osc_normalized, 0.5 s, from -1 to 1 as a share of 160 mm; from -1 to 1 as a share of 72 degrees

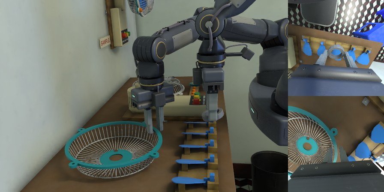R 469 267 60, 0 0 -100, -78 -62 0, 22. L 312 291 121, 0 0 -100, -11 99 0, 54. Base. Camera 311 1009 407, 23 -92 -31, -97 -21 -8

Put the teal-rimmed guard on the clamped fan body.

[0.000, 0.000, 0.000, 0.000, 0.000, 0.000, 1.00, 0.000, 0.000, 0.000, 0.000, 0.000, 0.000, 0.12, 0.000, 0.000, 0.000]
